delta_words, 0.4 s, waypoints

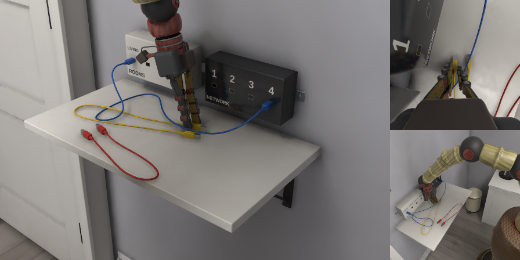R -17 558 1069, 22 96 -14, -36 -5 -93, 11. Camera 582, 0 48 88, 100 0 0

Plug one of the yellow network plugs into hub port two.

R right 5 up 64 near 9 tipnear 10 ccw 15 tipright 9 close 11
